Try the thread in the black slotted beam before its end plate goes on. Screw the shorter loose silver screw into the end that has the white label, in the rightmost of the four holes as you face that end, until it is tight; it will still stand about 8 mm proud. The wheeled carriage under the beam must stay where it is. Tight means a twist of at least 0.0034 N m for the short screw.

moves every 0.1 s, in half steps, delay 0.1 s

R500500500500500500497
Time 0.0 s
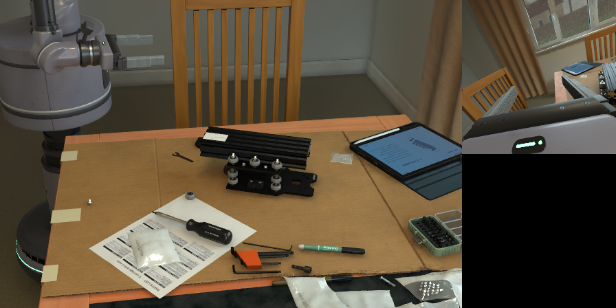C530 R454642636594507534534511406110e386561636

R500500500496498502500
R500500498492494504486
R496502492482488508500
R492506482470480513487
R487512464460474519500
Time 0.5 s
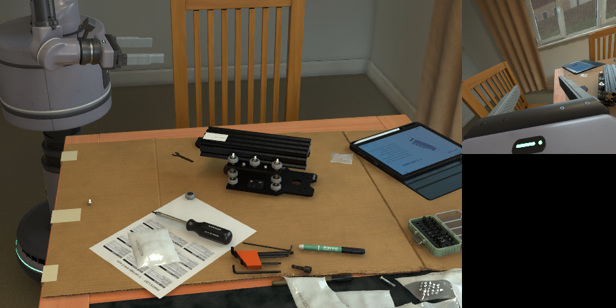C530 R454643634589518541542501409083e385558639

R479522444454470523488
R471528424452468523500
R465532411454468521490
R464534405456472521500
R464536403458474519490
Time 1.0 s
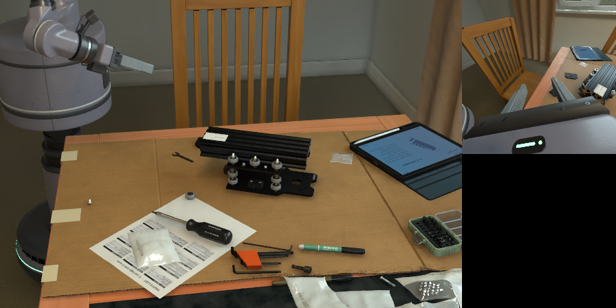C530 R446649616570551549566479428061e386558639

R464538403460476519500
R464540403460476519490
R464540403460476517500
R464540403462476517490
R464542401462476517500
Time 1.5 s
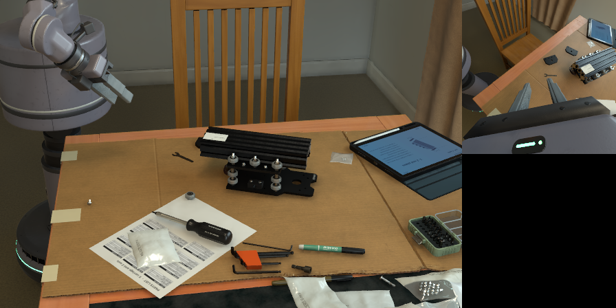C530 R435659590548578540584471455032e387567633

R464544401460476517495
R464546403458474519500
R464548403456474521500
R466552405452472521500
R467552411450468523500
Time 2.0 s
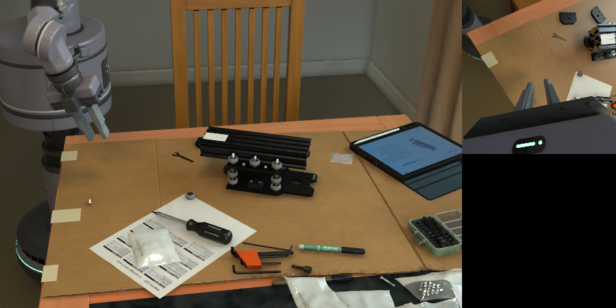C530 R425671564525595516596477488026e390580627

R475548426450468523500
R483542446454472521500
R491530468464478515500
R496520486474484512500
R500514494482490508500
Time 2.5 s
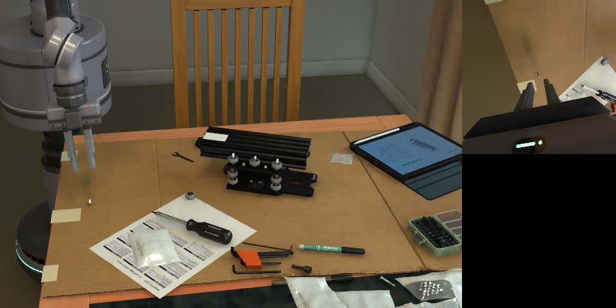C530 R420681549507598483598496518026e394579628

R500508498490496504500
R500506502496498502500
hold
hold
hold
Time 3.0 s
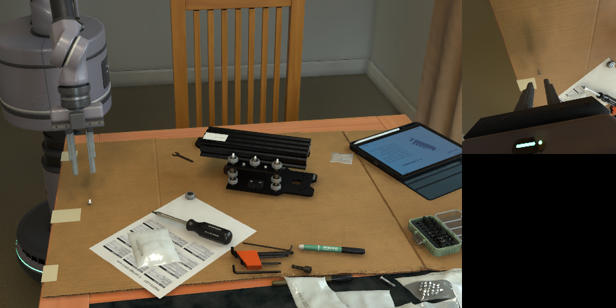C530 R420683549505597477598500522026e395576630

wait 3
R500508496500502500500
R502520494500504500500
R504540488502504500500
R508554484500504500500
R506556486500504500500
R504544488500504500500
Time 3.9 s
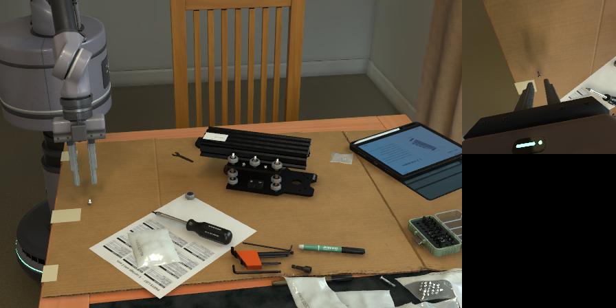C530 R420691546504597478598500519026e396584627

R502528492
R502514496
R500506498
hold
hold
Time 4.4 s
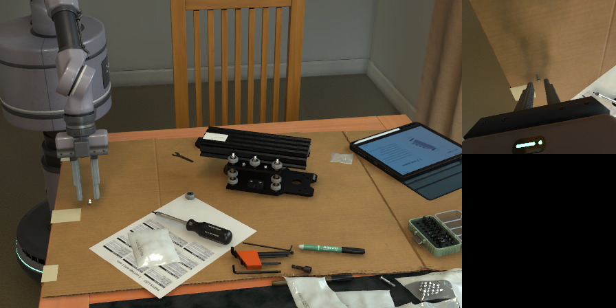C530 R421698545504597478598500517026e397591625

hold
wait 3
R500502500
R502506500500502500500
R502510498
R500512498
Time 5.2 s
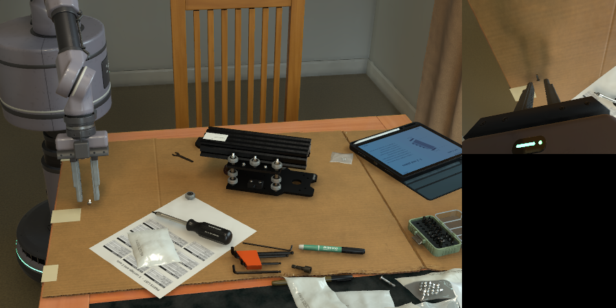C530 R421699544504597478599500517026e397592625

R500514498
R500514498
R502512498
R500510498
R500508498
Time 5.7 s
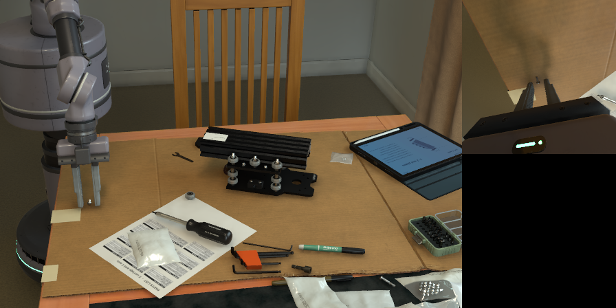C530 R421702544504597478599500517026e397595624

hold
hold
hold
R500502500500500500474
hold
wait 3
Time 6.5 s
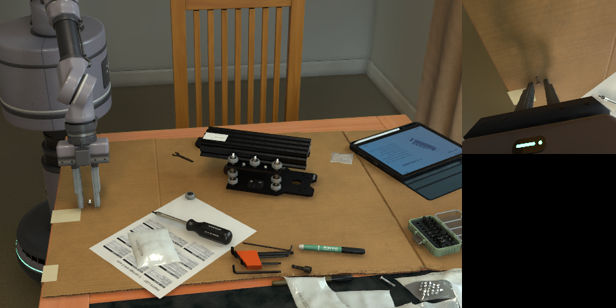C530 R421702544504597478599500517009e397596624

hold
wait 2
R502492500
R504478502500502500500
R510460510496518496500
R516448518494536490500
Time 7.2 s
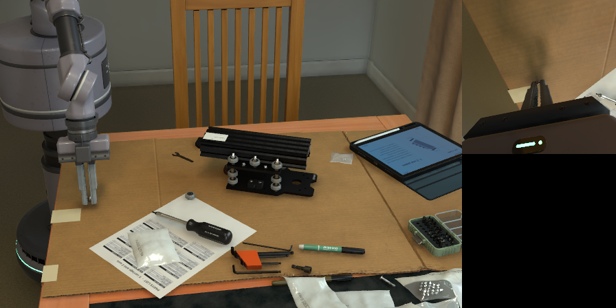C530 R422698545504597476599499511008e398590625

R524450526494548486500
R531456533494554486500
R535464539492554486500
R539468541492552486500
R539474541492550486500
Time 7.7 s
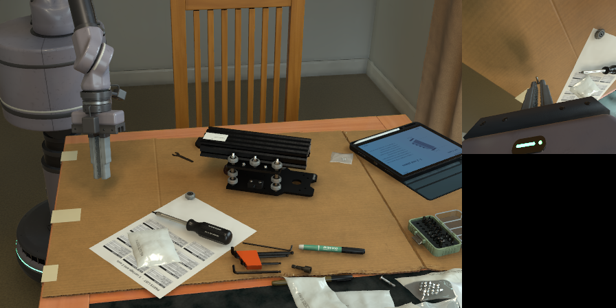C530 R430687552503595468594486469008e402577632

R539480541494548486500
R541482541494548488500
R543484541494548488500
R547486543492548486500
R549486545492550486500
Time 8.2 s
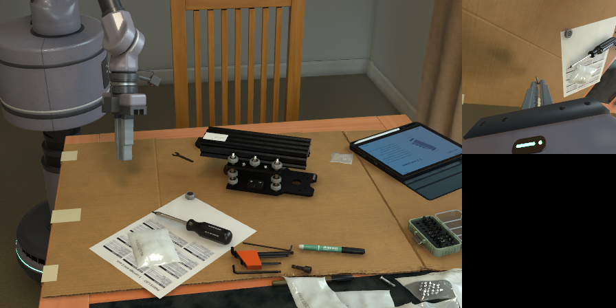C530 R443681564498592460566471430008e411567643

R553488547492556486500
R559490545492560484500
R561494543490564482500
R559494539490566482500
R554496529490560484500
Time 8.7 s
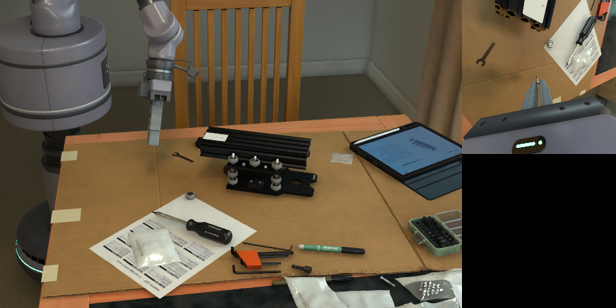C530 R457679575489589456519459411008e421568650

R546498519492552486500
R534500509494542488500
R522500502494528492500
R514500500496514496500
R510502500
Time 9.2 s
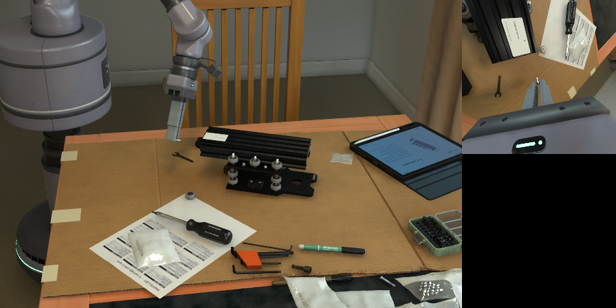C530 R467678578481588456480453414008e429575653

R506500498
R502500498500500498500
hold
hold
hold
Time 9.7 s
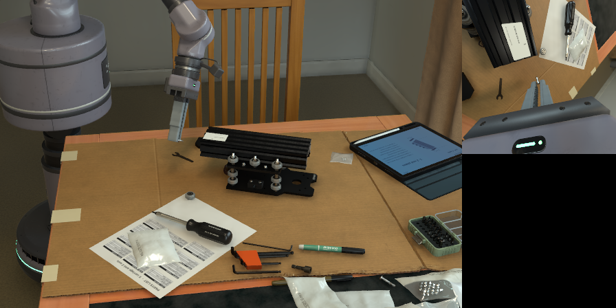C530 R468679578482588456478453414008e430576653

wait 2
R504500500498500502500
R510500498
R520500494496498502500
R528500492
R532500493496498500500
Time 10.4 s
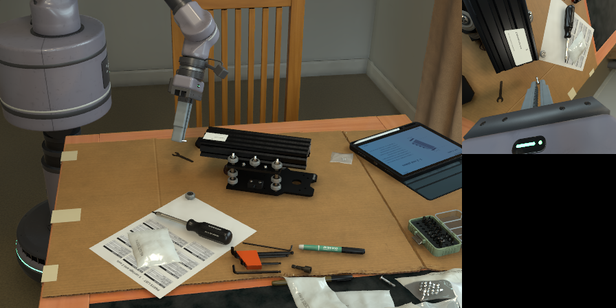C530 R471679577481587455480451415008e432578653

R532500493
R526498492
R518500494
R512500496
hold
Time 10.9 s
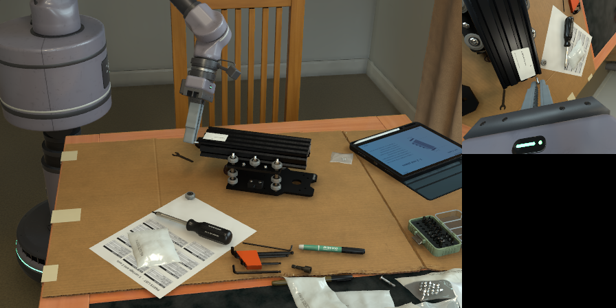C530 R478678576481586454480450416008e435585653

R504500498
R504500498
R504500500
hold
R502500500502500500500
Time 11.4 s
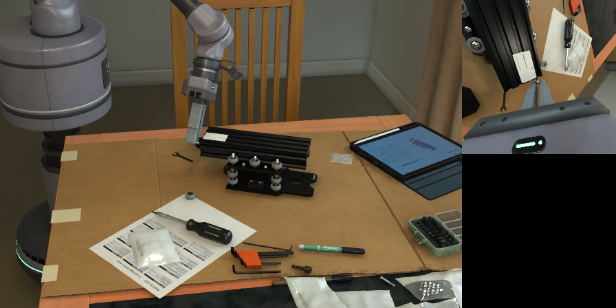C530 R479678575481586453480450416008e435587653

R502500498506500500500
R502500498510500498500
R502500500514500496500
R502500500516500496500
R502500500518500494500
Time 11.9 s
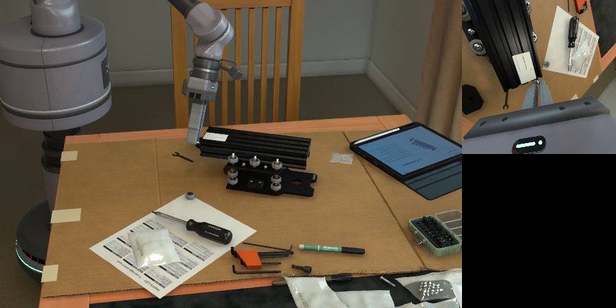C530 R480678575482590461479458412008e435589651

R502502500518500494500
R502500500518500496500
R500500500
hold
R496500500500498500500
